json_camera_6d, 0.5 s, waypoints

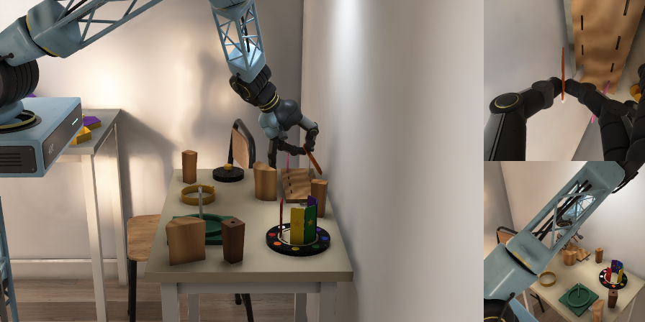R 171 -37 1709, 54 62 57, -84 42 35, 0, tips 0 -13 175, 30 104 172, 0 8 176, -30 103 173. Camera 1462, -1 -94 -34
{"arm": {"position": [0.171, -0.037, 1.709], "rotation": [0.022, 0.665, -0.746, -0.840, 0.417, 0.347], "gripper": 0.000, "thumb": [0.000, -0.013, 0.175], "index": [0.030, 0.104, 0.172], "middle": [0.000, 0.008, 0.176], "ring": [-0.030, 0.103, 0.173]}}

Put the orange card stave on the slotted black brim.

{"arm": {"position": [0.158, -0.056, 1.661], "rotation": [-0.283, 0.656, -0.700, -0.780, 0.267, 0.566], "gripper": 0.000, "thumb": [0.000, -0.004, 0.171], "index": [0.030, 0.097, 0.176], "middle": [0.000, -0.004, 0.172], "ring": [-0.030, 0.108, 0.170]}}
